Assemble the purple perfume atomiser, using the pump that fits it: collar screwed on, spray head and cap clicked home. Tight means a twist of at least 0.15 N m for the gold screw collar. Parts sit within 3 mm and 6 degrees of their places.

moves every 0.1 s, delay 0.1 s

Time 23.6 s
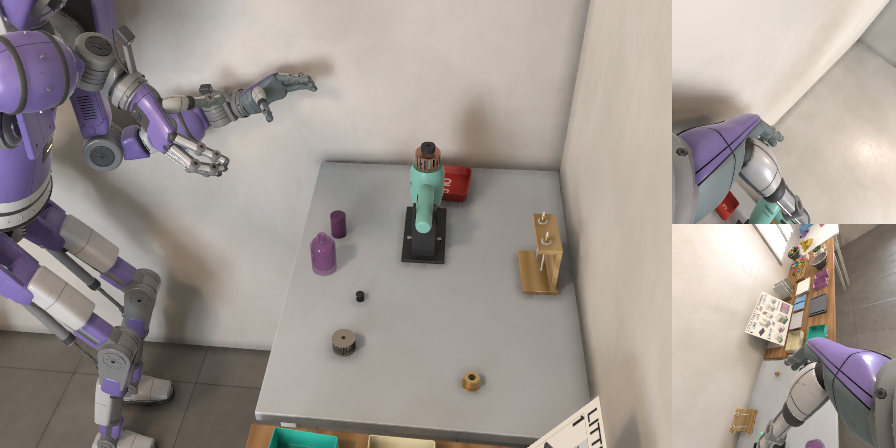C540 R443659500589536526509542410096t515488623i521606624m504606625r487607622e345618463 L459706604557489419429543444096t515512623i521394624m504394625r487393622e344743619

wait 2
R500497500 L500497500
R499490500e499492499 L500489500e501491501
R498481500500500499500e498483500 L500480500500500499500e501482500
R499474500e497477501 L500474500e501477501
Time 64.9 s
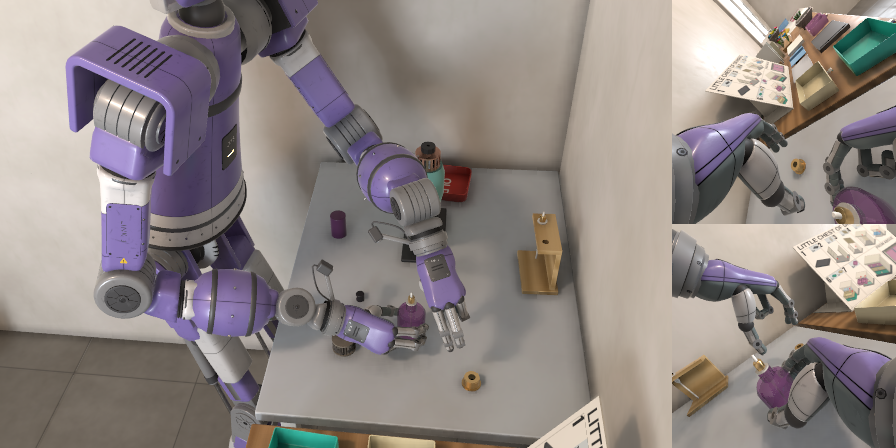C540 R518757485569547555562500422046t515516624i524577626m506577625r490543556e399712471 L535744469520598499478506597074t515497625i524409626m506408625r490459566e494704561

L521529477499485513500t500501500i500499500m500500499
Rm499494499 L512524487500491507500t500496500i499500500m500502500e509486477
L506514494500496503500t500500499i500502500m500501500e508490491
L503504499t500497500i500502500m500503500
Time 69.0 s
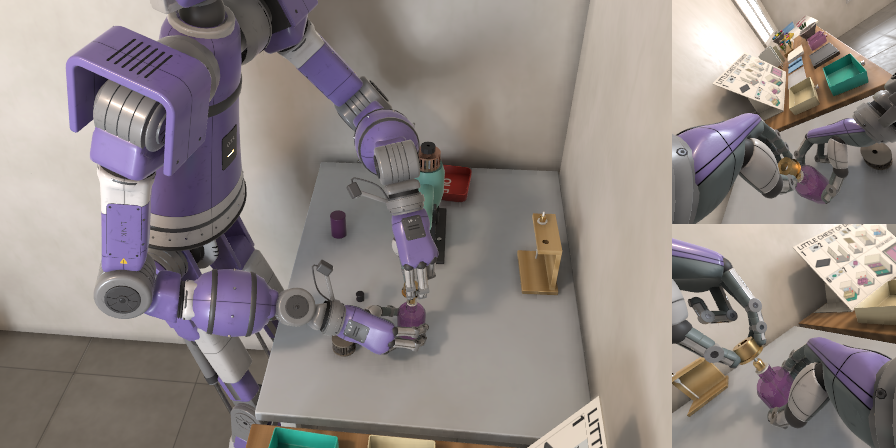C540 R518757486569547555562500422046t515516624i524577626m506577626r490543556e399712471 L519735487507600498476504597020t515473624i524437625m506439625r490457556e499700584

L501516500
L500508500
hold
Lt501487497
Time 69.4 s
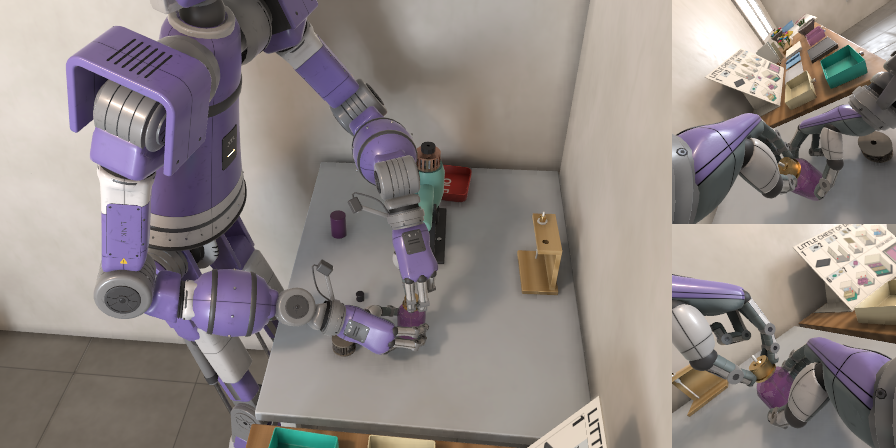C540 R518757486569547555562500422046t515516624i524577626m506577626r490543556e399712471 L520742487507600498476504597020t516472624i524437625m506439625r490457556e497702584

Lt501486496i499508498m500506498
Rt501518497i499490498m500492498 L500501500500502500500t501481495i499510497m500509497
Rt502527494i499486497m500488497 L500501500500513500500t502474491i498514496m500512495
Rt502529493i499485497m500487497 L501501500501527501500t502473490i498514495m500513494
Rt502531493i499484497m500486497 L501501500501540501500t502472490i497515495m499514494
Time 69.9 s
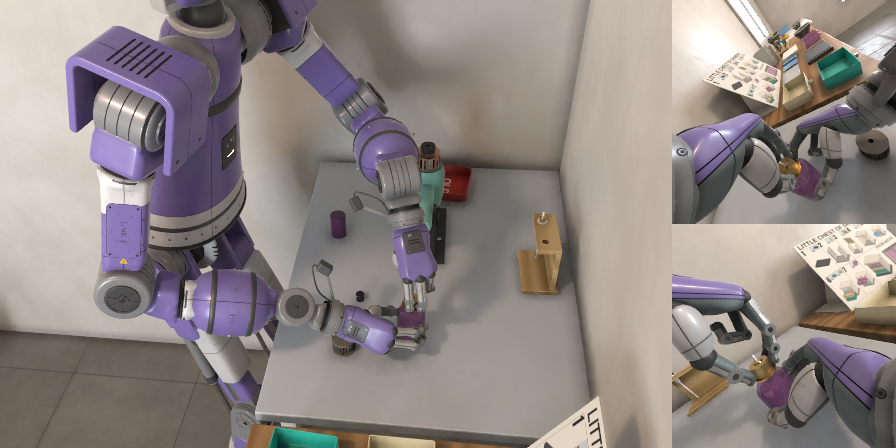C540 R518757486569547555562500422046t515516624i524577625m506577626r490543556e399712471 L519742487507600497480504598019t516472624i524437625m506439625r490457556e499700585

L502502500501549501500
Rt502531492 L502502500501553501500
L502501500502554501500t502473490m500512495
L502501499502553500500t501474490i498514495
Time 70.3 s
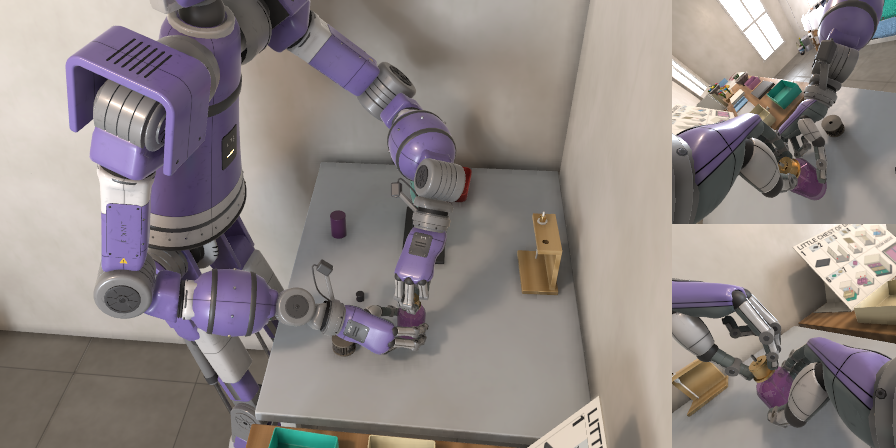C540 R518757486569547555562500421045t515516625i524576625m506577626r490543556e399712471 L519742486504600496541503591018t516472624i523437625m505440624r490457556e512690578

L501502499501554500500t500475491m501511495
L501502499501555500500
L501501499502554499500
Rt501529493m499486496 L501501499502554498500t500476492m500511496
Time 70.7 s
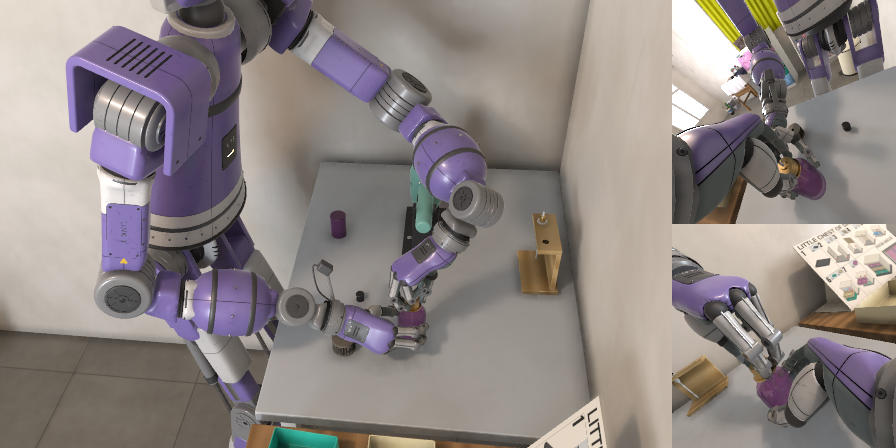C540 R518757486569547555562500421045t516517625i525577625m506577626r490543556e400712471 L519742486499600496597502523018t516472624i523437625m506439624r490457556e517682556

L500501499502554498500i498513496e489477446
Rt501528493i498485497m499487496 L500501499502554498500t499477492m500511496e489474453
Rt501527493 L500501499501554498500m500510496
L500502499501554498500
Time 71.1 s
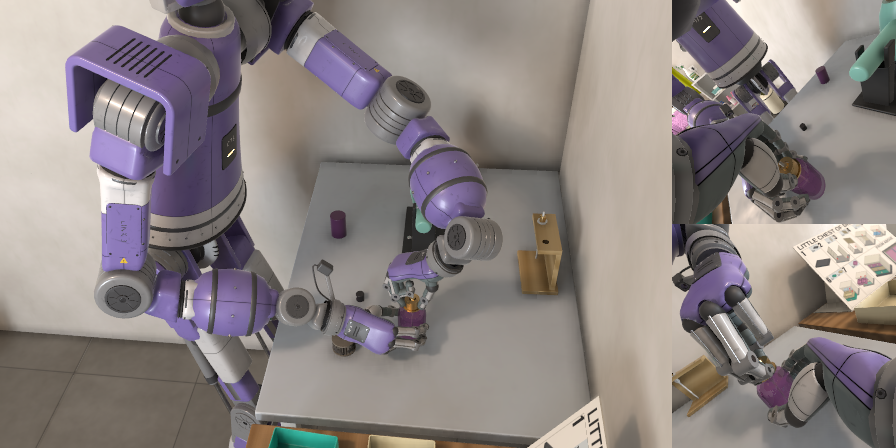C540 R518757485569547555562500421045t515517625i525577625m506577626r490543556e400712471 L519742486498600498589501455019t516472624i524437626m506439624r490457556e514673534

L500501499501551498500t499478493
Rt502529493i498484497m500486496 L500501499500543498500
L501501499499533498500e505485496
L502501500500521498500e507479494
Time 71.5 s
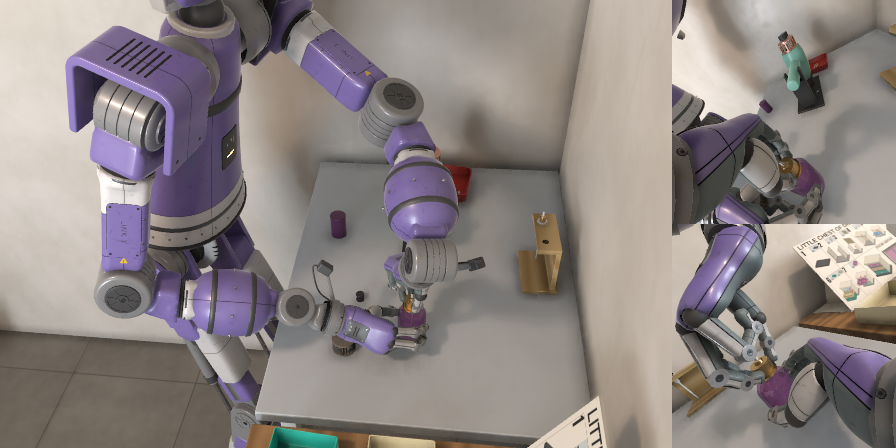C540 R518757485569547555562500421045t515517624i524577625m506577626r490543556e400712471 L519743486499600501533501405019t516472624i524437626m506439624r490457556e512670527

L502501500i498512496m500509497
Lt501478493i499511496
hold
Lt501480494i498510497m500508498
